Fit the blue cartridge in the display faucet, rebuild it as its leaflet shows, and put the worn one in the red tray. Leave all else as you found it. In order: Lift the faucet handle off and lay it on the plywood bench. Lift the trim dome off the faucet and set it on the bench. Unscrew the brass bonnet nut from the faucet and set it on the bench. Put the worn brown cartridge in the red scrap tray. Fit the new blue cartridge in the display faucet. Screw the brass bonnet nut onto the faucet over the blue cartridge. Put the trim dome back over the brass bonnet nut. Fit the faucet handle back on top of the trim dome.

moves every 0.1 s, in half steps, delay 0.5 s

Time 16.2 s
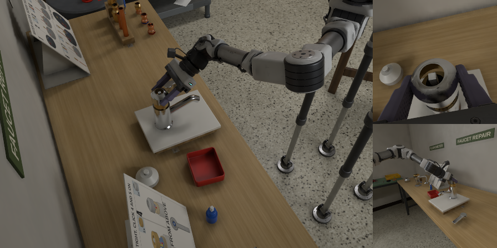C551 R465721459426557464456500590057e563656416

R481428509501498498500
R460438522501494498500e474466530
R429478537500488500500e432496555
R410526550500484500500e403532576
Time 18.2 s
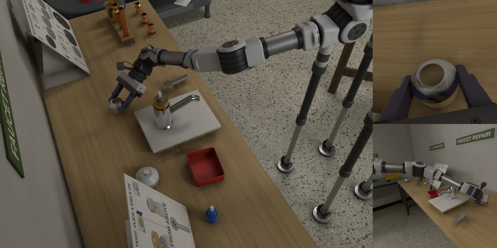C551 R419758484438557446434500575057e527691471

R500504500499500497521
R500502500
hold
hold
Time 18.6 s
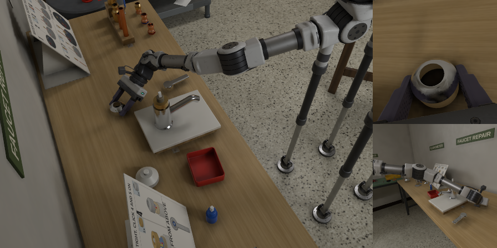C551 R419761484438557446434499575057e527694473

hold
hold
hold
hold
R508474506
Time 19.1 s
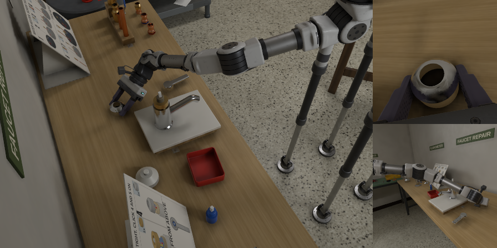C551 R419761484438557446434500575058e527694473

R519448513501502498500
R535422511497508488500e501432448
R549414498495518472500e506414433
R560416478493532451500e517406416
R568428460491544437497
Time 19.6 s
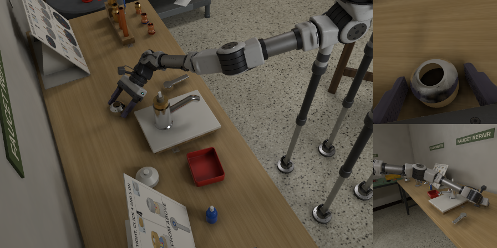C551 R419762484438557446434500575078e527693472

R572436451493554431500
R574436452497558433500
R574434452500562435500
R575434454503566438500
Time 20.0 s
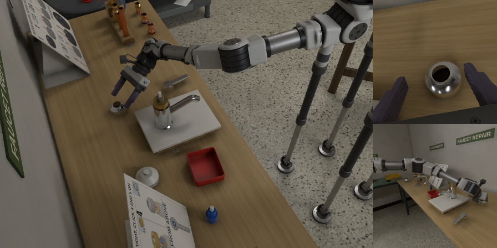C551 R427746485441564450442510581078e529677459

R573434453510570443500
R576432452513572447500e546478444
R576434452517572451500e544490449
R572442455522570455500
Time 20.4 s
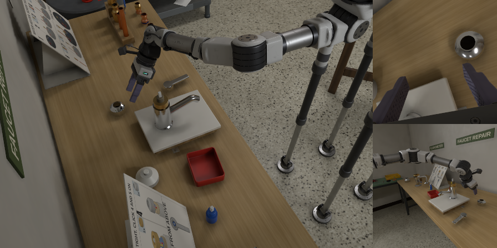C551 R440735477457582463479530593075e535665446

R557478466519556467500
R538514478514538478500
R517524490507518488500
hold
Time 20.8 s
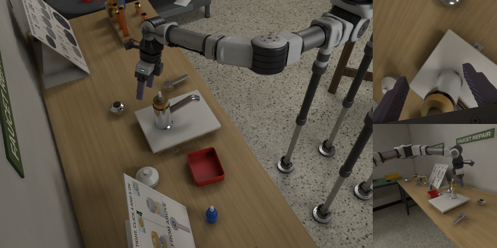C551 R455721468479596482535524590075e545657433

R500502500
R500500500500500500500
hold
R500512500
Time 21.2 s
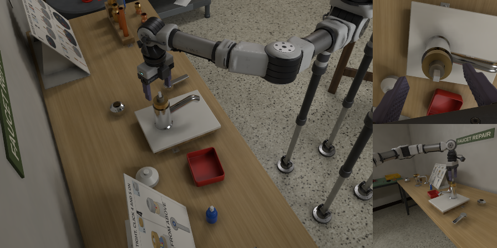C551 R467716461498600498571502571075e551658426

R500532500
R500550500
R500556500
R500544500
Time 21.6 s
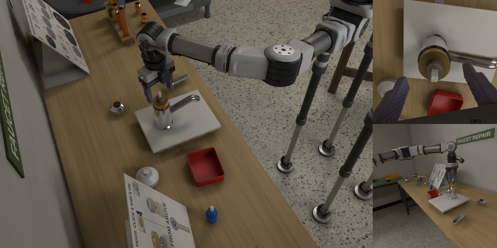C551 R468717461500600500573500569075e551659426

R500522500
hold
hold
R500500500500500500460
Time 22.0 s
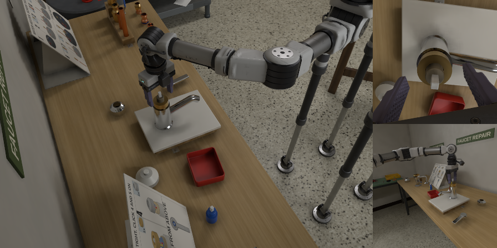C551 R467722461500600500573500569075e550662426

R500500500500500500460
R500500500500500500460
hold
hold
R500500500500500500460
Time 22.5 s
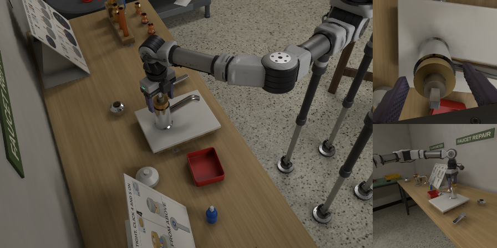C551 R467728461500600500573500569075e550665425

R500500500500500500460
R500500500500500500490
R500500500500500500490
R500500500500500500490
hold
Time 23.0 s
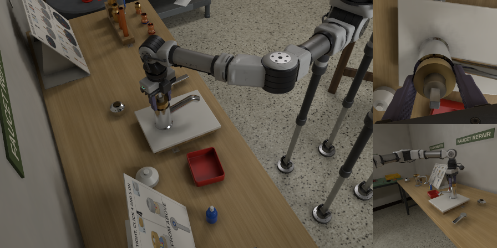C551 R468728461500600500573500569050e550665425

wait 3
R498498499500478500500
R498498499499450502500
R498498499499422502500
R498498499499404502500
R498498499497394501500
R499496497497390501500
R499496497497388501500
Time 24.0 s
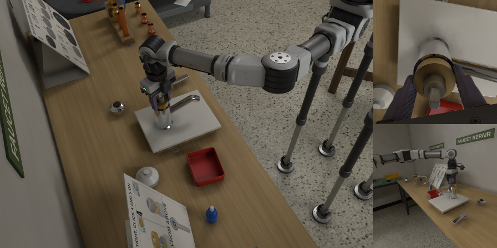C551 R468728461500600500566500575050e550665425

R497496497497386501500
R498496495497386501500
R498496495496386500500
R498496495496386500500
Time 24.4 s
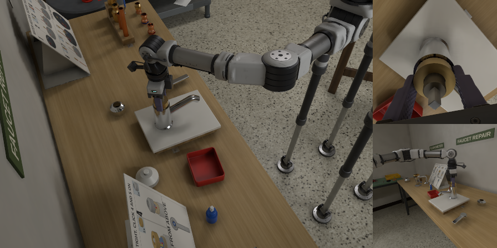C551 R468728461500600501496499600050e550663426

R501494494496386498500
R501494494496386498500
R501494494496388498500
R501494492496390498500
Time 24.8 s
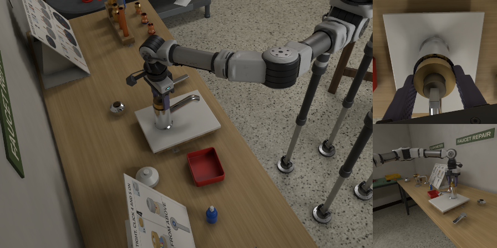C551 R468728461500600501434499575050e550661426

R503494493496394498500
R503494493497410497500
R503494493499432497500
R505494493499462497500
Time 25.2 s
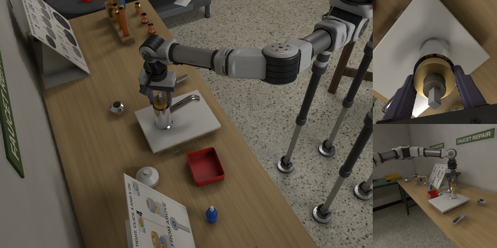C551 R467728461499600501400499506050e550658426

R505494493499484497500
hold
hold
R505494493499500497510
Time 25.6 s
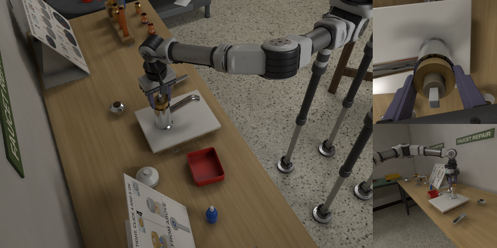C551 R467728461499600500418500443050e550655428

hold
hold
hold
R503498499500504500500
R499502502500526500500
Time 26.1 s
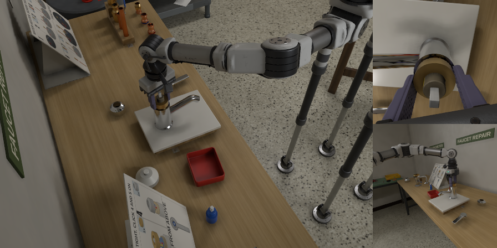C551 R467728461499600500425500434050e550655428

R500500500500554500500
R500500500501584498500
R500500500501606498500
R499500502500618500500
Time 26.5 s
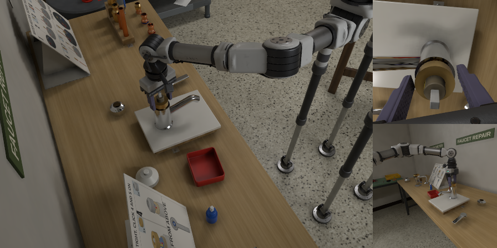C551 R468727460500600500425500434060e550654428

R500502500500622500500
R500500500500622500500
R500500500501622498500
R499500502501622498500
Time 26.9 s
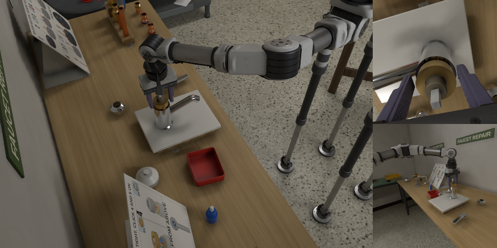C551 R468727460500600500404500471060e550656427

R500502500503624499500
R499500502502624501500
R500500500502622501500
R499500502500622500500
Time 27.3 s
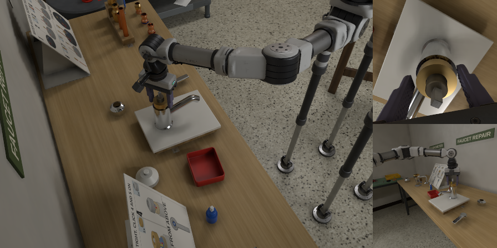C551 R467727461500600500421500562060e550659426

R500502500501622498500
R500502500501622498500
R498500499500622500500
R498500499502624501500
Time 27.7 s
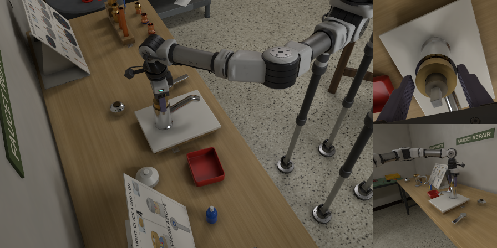C551 R467727461500600500485500599060e550661426

R500500500501624498500
R500502500501622498500
R499500502500622500500
R500500500502622501500e499516497
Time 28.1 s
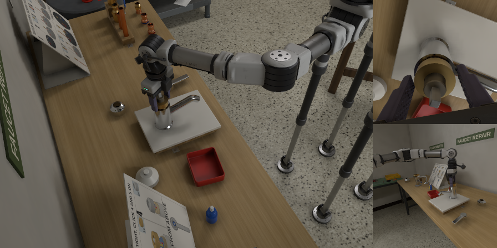C551 R467728461500600500564500577060e550664426

R500500500500622500500
R500502500501622498500
R500500500501622498500
R500500500501622498500
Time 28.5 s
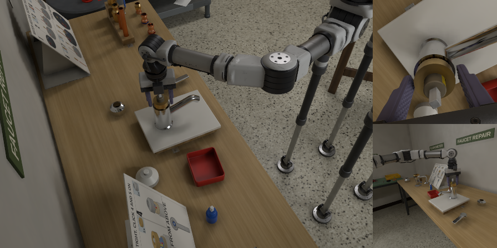C551 R467728461500600500600500501060e550665426

R500500500500616500500
R499502502500598500500
R500502500500574500460
R500500500500542500460
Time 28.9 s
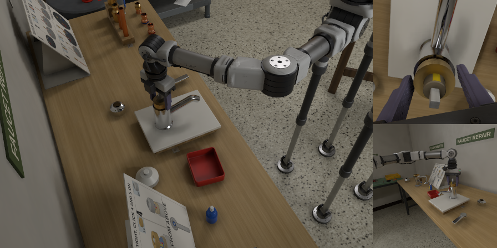C551 R467728461500600500567500425060e550668425

R500500500500518500460
hold
hold
R500500500500498500460
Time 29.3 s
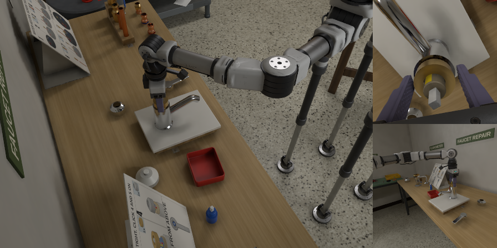C551 R467728461500600500498500400060e550669425

R500500500500498500490
R500500500500500500490
R500500500500500500490
hold
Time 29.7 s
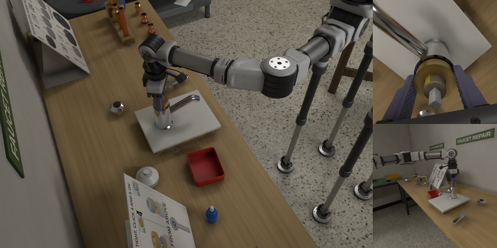C551 R467728461500600500485500401050e550669425

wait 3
R500500500500474500500
R500500500500444500500
R500500500500412500500
R500500500500394500500
R500498500499382502500
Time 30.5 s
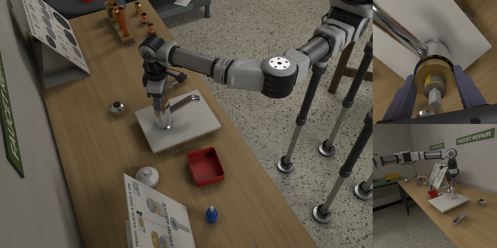C551 R467728461500600500486500401049e550669425

R500498500499378502500
R500498500499378502500
R500498500500378500500
R500498500499378502500
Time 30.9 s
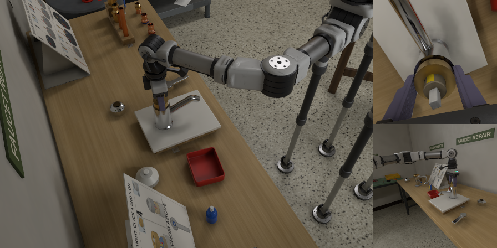C551 R467728461500600500529500404049e550668425

R500498500497376501500
R500498500497376501500
R500498500499378502500
R500496500499378502500
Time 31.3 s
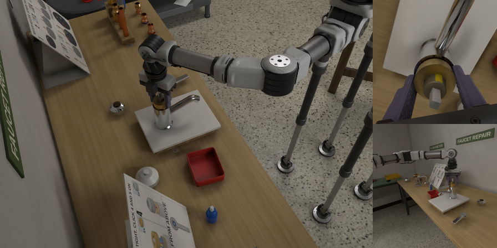C551 R467728461500600500591500458049e550667425

R500496500499378502500
R500496500497376501500
R500496500497376501500
R500496500497378501500
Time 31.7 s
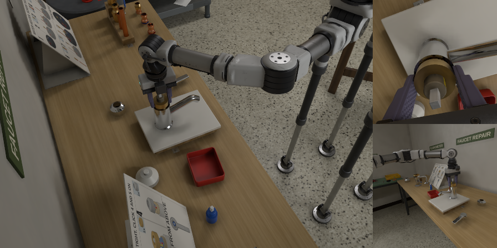C551 R467728461500600500591500541049e550665426

R498496499497378501500
R498496499496378500500
R498496499496376500500
R501496498496378498500
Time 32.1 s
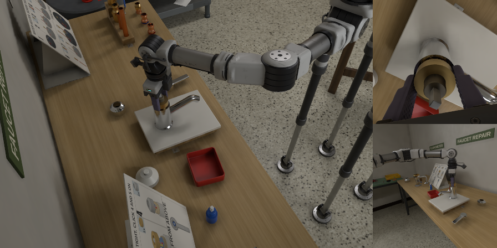C551 R467728461500600501518499598049e550663426

R501494498496378498500
R501494498496378498500
R500494500496376498500e497488507
R500494500498378499500
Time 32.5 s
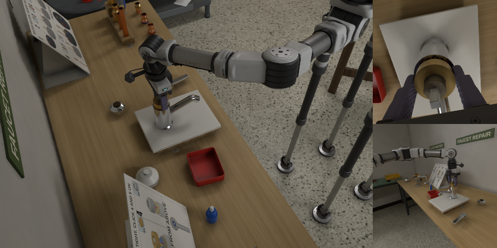C551 R467728461500600501447499584049e550661426

R500494500498384499500
R501494498498402499500
R501494498500424500500
R501494498500456500500
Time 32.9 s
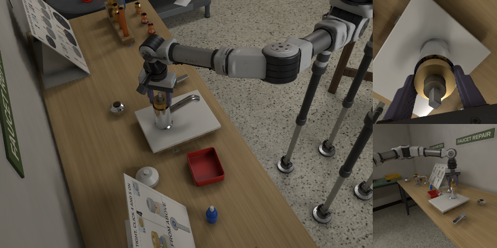C551 R467728461499600501401499515049e550658427

hold
hold
hold
R500494500500500500511
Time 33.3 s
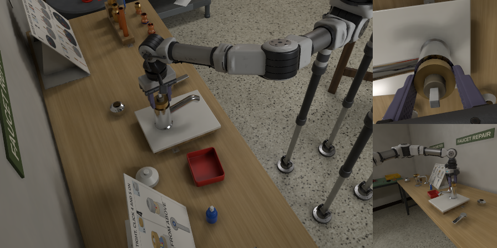C551 R467728461500600500417500444049e550656428

hold
hold
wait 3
R500504500501514498500
R500502500501540498500
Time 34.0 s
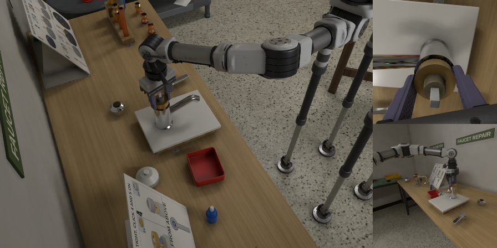C551 R467728461500600500425500434049e550655428

R500500500500570500500
R500500500500596500500
R500502500500614500500
R500502500501620498500
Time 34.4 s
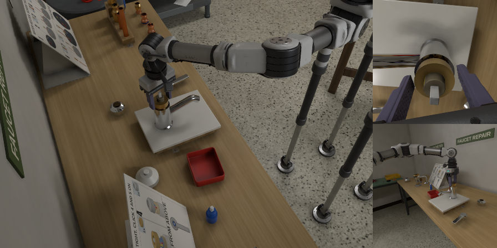C551 R467727461500600500425500434060e550655428

R500500500501622498500
R500500500503622499500
R500502500502622501500
R500502500502622501500
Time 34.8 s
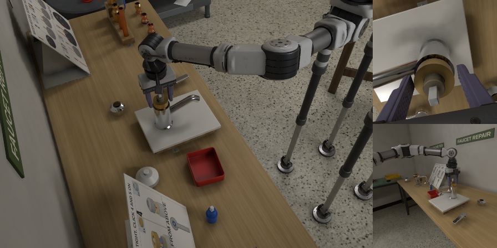C551 R467727461500600500404500471060e550656428

R502500501500624500500
R500500500500624500500
R500500500500622500500
R500500500501622498500
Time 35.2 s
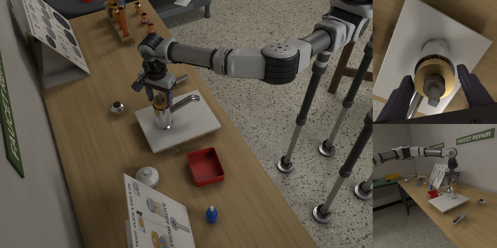C551 R467727461500600500415500553060e550659427

R500500500501622498500
R499500502501622498500
R500502500502622501500
R500502500502624501500
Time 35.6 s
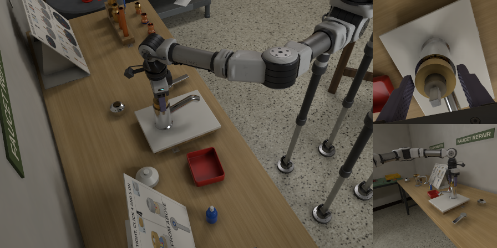C551 R467727461500600500485500599060e550662426

R500502500500624500500
R500500500500622500500
R500500500501622498500
R500500500501622498500e497512501
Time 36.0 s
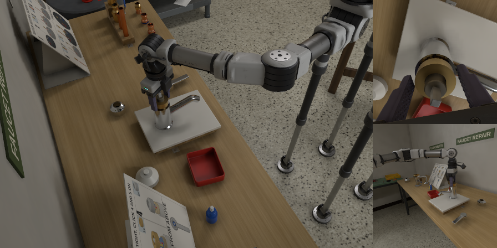C551 R467727461500600500564500577060e550664426

R500500500501622498500
R500502500500622500500
R500500500500622500500
R500500500500620500500
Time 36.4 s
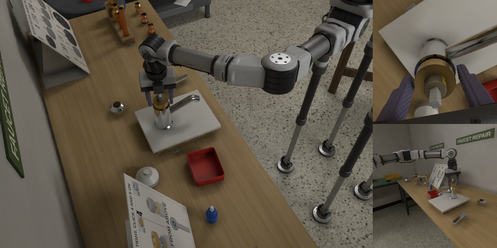C551 R467728461499600500600501501060e550666425

R500500500501608498500
R500500500501588498500
R500500500500560500460
R500500500500528500460
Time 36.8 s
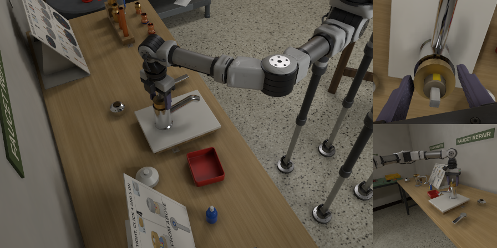C551 R467728461500600500567500425060e550668425

R500500500500508500460
hold
hold
R500500500500498500460
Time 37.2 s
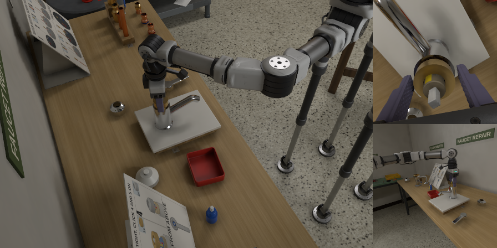C551 R467728461500600500498500400060e550668425

R500500500500498500490
R500500500500500500490
R500500500500500500490
hold
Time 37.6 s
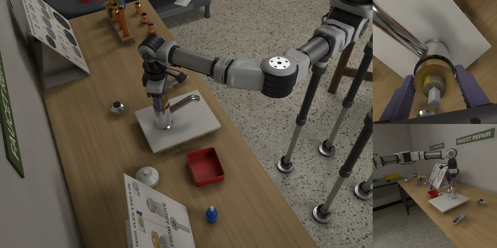C551 R467728461500600500485500401050e550669425

hold
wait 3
R500500500500474500500
R500500500500444500500
R500500500499414502500
